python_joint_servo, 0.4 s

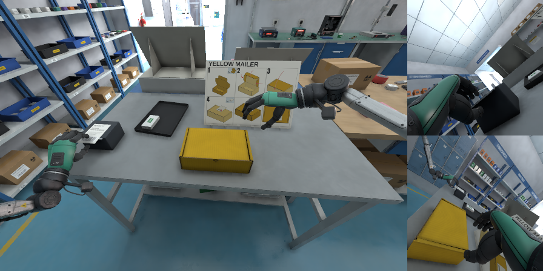R joints 77 49 -67 80 128 -57 -62, 581 -122 157, 10 40 -91, 22 88 42, 60, tips 15 9 125, 21 84 125, 4 85 125, -12 85 122, -28 87 109. L joints 72 91 -113 103 -72 -64 153, 501 501 77, 87 22 -43, -44 -1 -90, 26, tips 15 -26 124, 21 -67 126, 4 -67 126, -12 -68 122, -27 -70 109. Torso joints 236. Base. Head 6 35. Camera 146 9 474, 73 8 -67, 10 -99 -1
right.servo_j([1.352, 0.862, -1.176, 1.404, 2.226, -0.994, -1.090])
right.gripper.move(0.060)
right.move_thumb(0.015, 0.009, 0.125)
right.move_index(0.021, 0.084, 0.125)
right.move_middle(0.004, 0.085, 0.125)
right.move_ring(-0.012, 0.085, 0.122)
right.move_little(-0.028, 0.087, 0.109)
left.servo_j([1.256, 1.584, -1.967, 1.801, -1.250, -1.112, 2.667])
left.gripper.move(0.026)
left.move_thumb(0.015, -0.026, 0.124)
left.move_index(0.021, -0.067, 0.126)
left.move_middle(0.004, -0.067, 0.126)
left.move_ring(-0.012, -0.068, 0.122)
left.move_little(-0.027, -0.070, 0.109)
torso.move(0.236)
base.move(0.000, 0.000, 0.000)
head.move(0.102, 0.608)

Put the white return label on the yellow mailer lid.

right.move_thumb(0.015, 0.010, 0.125)
right.move_middle(0.004, 0.084, 0.125)
left.gripper.move(0.009)
left.move_thumb(0.015, -0.034, 0.124)
left.move_index(0.021, -0.056, 0.126)
left.move_middle(0.004, -0.057, 0.126)
left.move_ring(-0.012, -0.059, 0.122)
left.move_little(-0.027, -0.062, 0.109)
head.move(0.104, 0.608)
